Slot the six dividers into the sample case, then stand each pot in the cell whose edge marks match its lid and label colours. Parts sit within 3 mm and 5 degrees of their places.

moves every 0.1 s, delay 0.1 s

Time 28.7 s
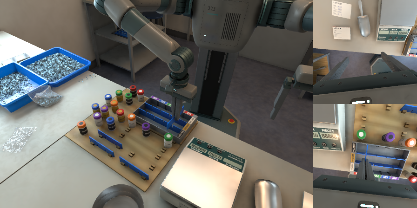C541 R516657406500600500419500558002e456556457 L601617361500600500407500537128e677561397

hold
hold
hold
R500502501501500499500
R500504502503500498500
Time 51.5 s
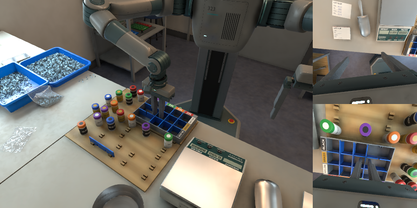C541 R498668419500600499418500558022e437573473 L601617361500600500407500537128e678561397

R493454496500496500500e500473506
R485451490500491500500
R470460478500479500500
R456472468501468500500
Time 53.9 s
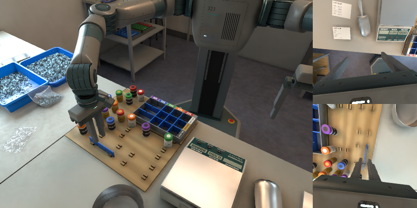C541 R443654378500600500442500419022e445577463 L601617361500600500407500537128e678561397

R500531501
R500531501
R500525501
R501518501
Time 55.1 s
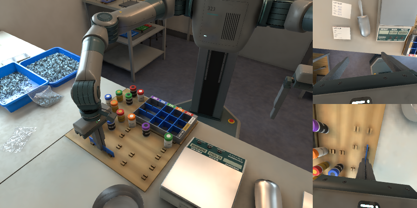C541 R443668378500600500442500419002e446585462 L601617361500600500407500537128e678561397

hold
hold
R500485502
R502471503500501500500
R509457511500507500500
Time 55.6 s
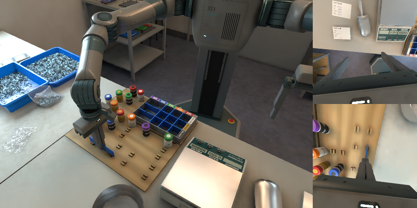C541 R443666378500600500442500419002e446584462 L601617361500600500407500537128e678561397

R519452520500515500500
R529459532500526500500e481468525
R537470541500535499500e479473529
R541483546500543499500
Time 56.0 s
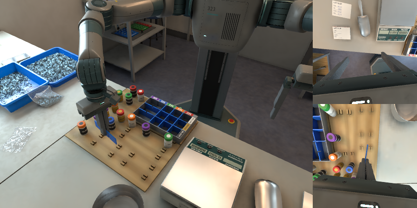C541 R450652384499600499427499432002e441575468 L601617361500600500407500537128e678561397

R542491547501547499500
R542496546501549499500
R542500546501549499500
R543502547501550499500
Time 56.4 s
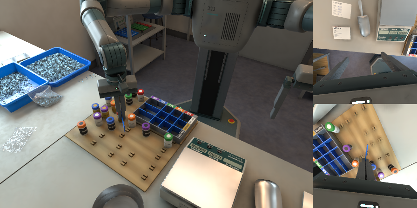C541 R464649400499600499402499480002e434568478 L601617361500600500407500537128e678561397

R545503549501550499500e493493513
R545504550500547499500e495491511
R545507549500542499500
R539511543501533499500
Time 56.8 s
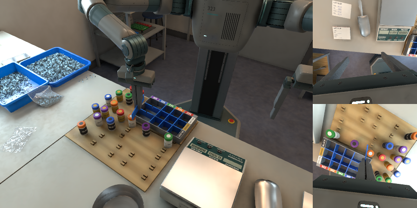C541 R479650416499600499407499537002e431565484 L601617361500600500407500537128e678562397

R527515530501520499500
R515517516501510499500
R507515507
R502510503
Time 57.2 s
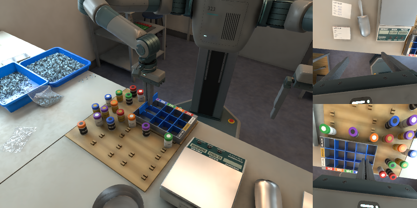C541 R488655425500600500418500558002e431566484 L601617361500600500407500537128e677562397

R501506502
R500503501
hold
hold
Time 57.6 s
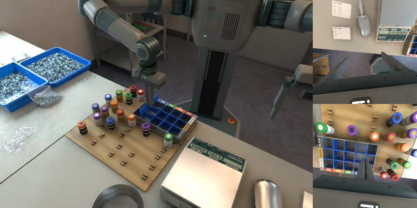C541 R489657425500600500419500558002e431568484 L601617361500600500407500537128e677562397

R500500501
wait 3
R501501501501500499500
R501503501503500498500
R501504501
R500504501
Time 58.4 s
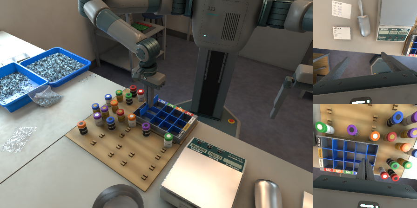C541 R489658426501600501418500558002e431568483 L601617361500600500407500537128e677562397

R500503501
R499502500
R499502500499500500500
R500503500498500501500
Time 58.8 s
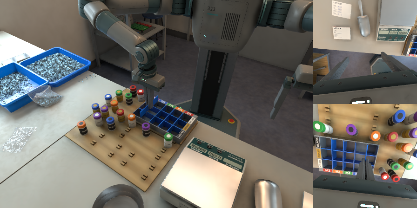C541 R489659425502600503419500558002e431569483 L601617361500600500407500537128e677562397

R500504501
R501505502498500501500
R501506502498500501500
R500506501
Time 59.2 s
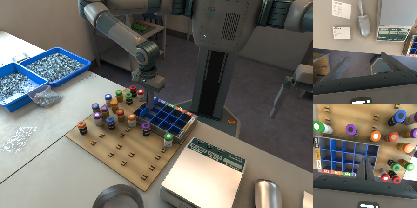C541 R489661425501600501419500558002e431570483 L601617361500600500407500537128e677562397

R500506501
R500506501
R500507501
R500507501
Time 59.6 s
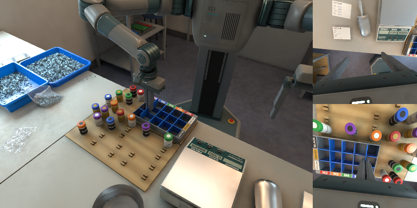C541 R489663425500600500418500558002e431571483 L601617361500600500407500537128e677562397

R500507501
R500506501
R500506501e502500497
R500505501e501501498
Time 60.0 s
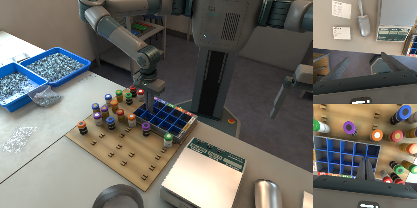C541 R489666425500600500418500558002e431573483 L601617361500600500407500537128e677562397

hold
R500500501500500500520
hold
hold
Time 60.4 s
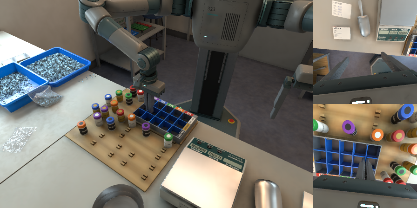C541 R489667425500600500418500558016e431573482 L601617361500600500407500537128e677562397

hold
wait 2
R500483501
R499467500500500500508
R495453495
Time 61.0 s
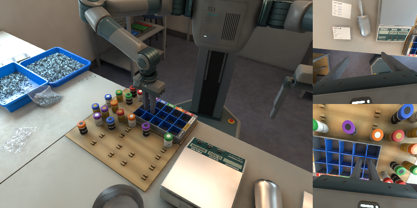C541 R489667426500600500418500558022e431572482 L601617361500600500407500537128e677562397

R487453488500499500515
R471464474500497500500e501483503
R458480463501496500500
R456495461500496500500
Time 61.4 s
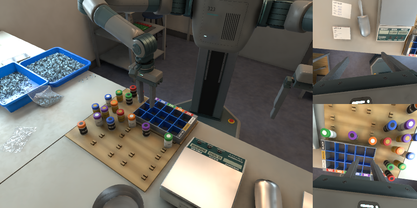C541 R484652421500600500418500557046e430565485 L601617361500600500407500537128e677562397

R463506468
R477510481
R489510491
R497507498
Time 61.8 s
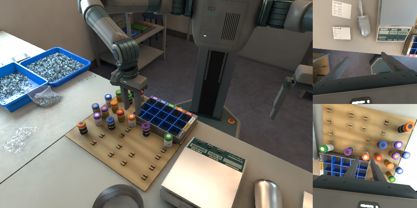C541 R471652410501600500416500554046e431567483 L601617361500600500407500537128e677562397

hold
L500499501
hold
hold
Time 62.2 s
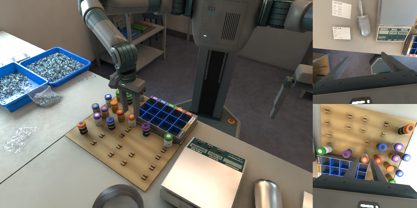C541 R470654409500600500416500554046e431568483 L601617361500600500407500537128e678561397

R500507501
R500515501
R500518501
R500516500
R500510501
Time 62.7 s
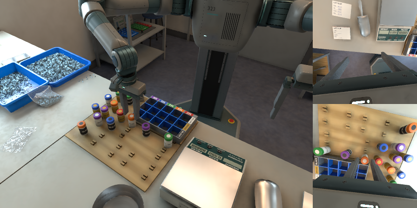C541 R470658409500600500416500554046e431570482 L601617361500600500407500537128e677561397

R500505501
R501502501
hold
hold
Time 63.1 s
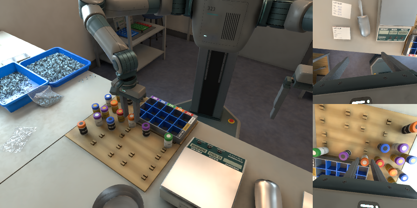C541 R470661409500600500416500554046e431571482 L601617361500600500407500537128e677561397

R500499501
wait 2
R500499501500499500460
R500499501500499500460
R500499501500500500469
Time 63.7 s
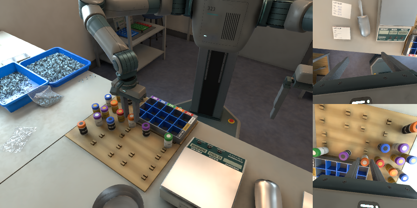C541 R470661409500600500416500554031e431572482 L601617361500600500407500537128e677561397

hold
R500491501
R500477501
R503461501500499500500e502479502
R507448502500497500500
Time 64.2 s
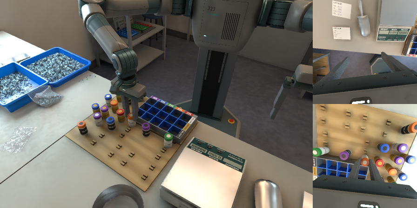C541 R470658409500600500416500554030e431570482 L601617361500600500407500537128e677561397

R520451505500492500500
R539467509501484500500
R557486513501476500500
R568498514501468500500
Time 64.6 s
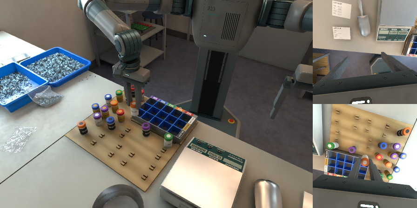C541 R476643410500600499411500546030e432562483 L601617361500600500407500537128e677562397

R573504515500465500500e523497468
R574506517500464500500
R570509516500468499500
R561513514500474499500
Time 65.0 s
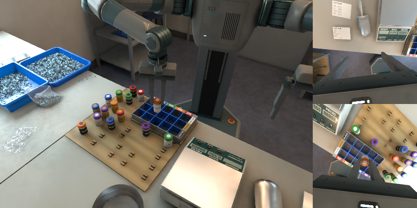C541 R500643415499600500400499509030e440560472 L601617361500600500407500537128e677561397

R544515511500483499500
R525516507500491499500
R510512504
R502507502
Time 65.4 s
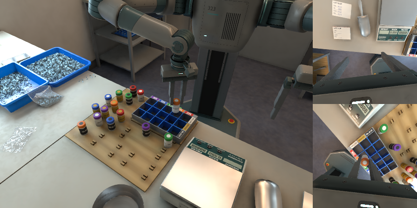C541 R517648418499600500401499484030e447562463 L601617361500600500407500537128e677561397

hold
hold
hold
R500510501
R499520501
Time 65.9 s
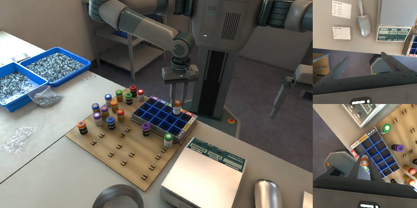C541 R518650418500600500401500483030e448564462 L601617361500600500407500537128e677561397

R499525501e501514496
R500522501
R500514501
R500508501
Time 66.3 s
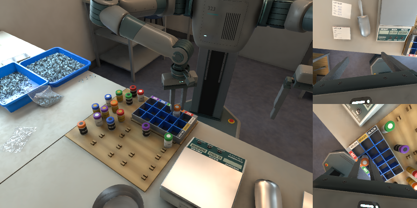C541 R518657418500600500401500483030e448568461 L601617361500600500407500537128e677561397

R500503501
R500501501500500500515
hold
hold
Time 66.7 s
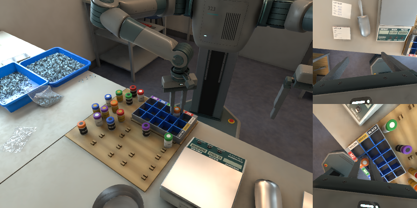C541 R518660418500600500401500483038e448569461 L601617361500600500407500537128e677561397

hold
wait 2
R500485501
R499472498
R496465487
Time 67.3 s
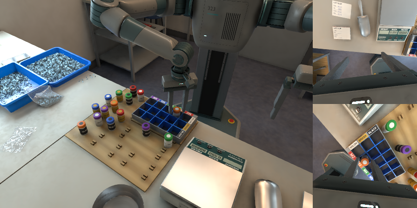C541 R518658418500600500401500483045e448569461 L601617361500600500407500537128e677561397

R491468472
R486480454
R483492441
R481501434e522509479
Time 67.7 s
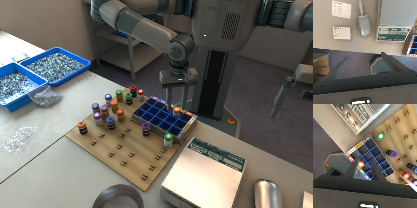C541 R515648407500600500401500483045e449564461 L601617361500600500407500537128e677561397

R481505435e525511477
R483509446
R487512461
R492512478
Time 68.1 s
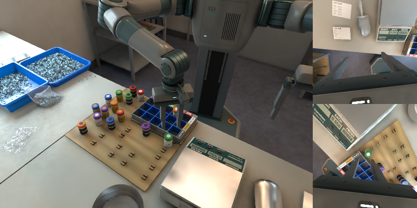C541 R509650386500600501401501483045e457567453 L601617361500600500407500537128e677562397

R496511490
hold
hold
hold
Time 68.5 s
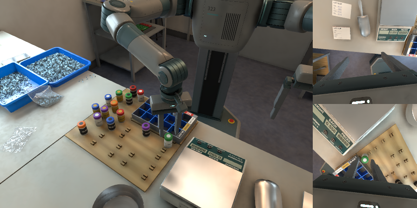C541 R508654382500600500401500483045e460570451 L601617361500600500407500537128e678561397

hold
R499508501
R499515501
R500519501
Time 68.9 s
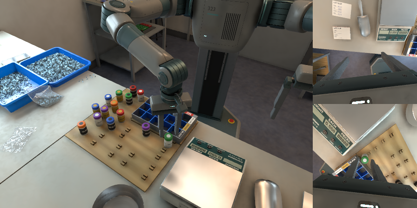C541 R508655382500600500401500483045e459571451 L601617361500600500407500537128e678562397

R500515501
R500510501
hold
R500502502
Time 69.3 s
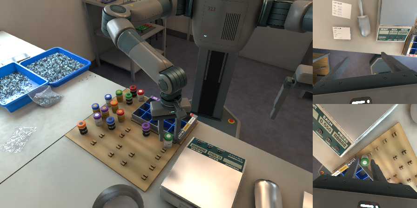C541 R508660382500600500401500483045e460574450 L601617361500600500407500537128e678562397

hold
hold
hold
R499499501500500500460
R499499501500500500460
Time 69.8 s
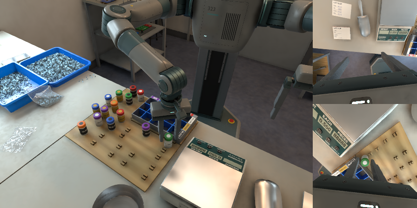C541 R508661382500600500401500483045e460574450 L601617361500600500407500537128e678562397

R500499501500500500462
R500499501
R500497501
R500485501
R500469502
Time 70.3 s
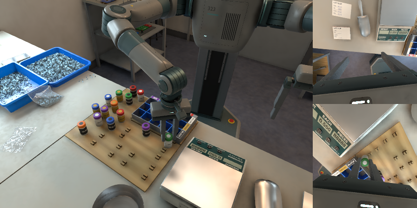C541 R508661382500600500401500483030e460574450 L601617361500600500407500537128e678562397

R500451507
R500440516
R500444534
R501456551e476469527
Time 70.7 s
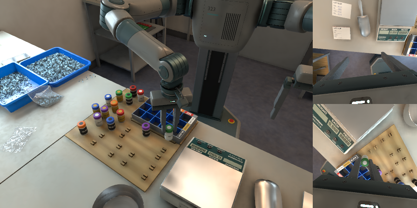C541 R508647384500600500401500484030e458567453 L601617361500600500407500537128e678562397

R500475565
R501489573
R501505574
R501517570
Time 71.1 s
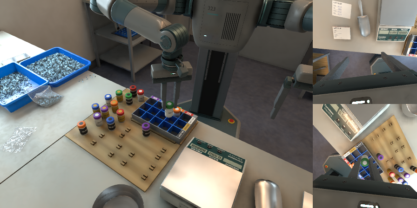C541 R508636403499600499401499483030e448557463 L601617361500600500407500537128e678561397

R501529556
R501536538e487519509
R501533521e494517502
R500524510e499513498
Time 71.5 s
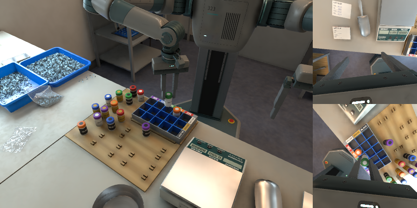C541 R509644423500600499401499483030e441561471 L601617361500600500407500537128e677561397

R500513504
hold
hold
hold
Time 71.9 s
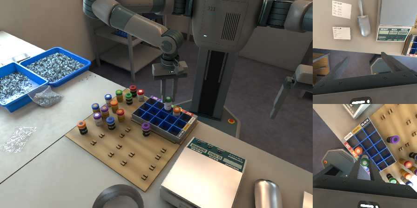C541 R509650425500600500401500483030e440564471 L601617361500600500407500537128e677561397

hold
R500510501
R500520501
R500525501
R500521500
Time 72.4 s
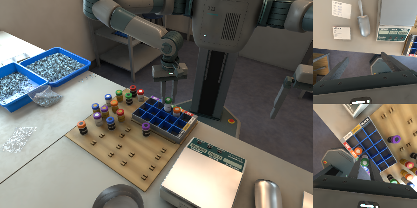C541 R509653425500600500401500483030e440566470 L601617361500600500407500537128e677561397

R500514500
R500508501
hold
R500501502500500500516
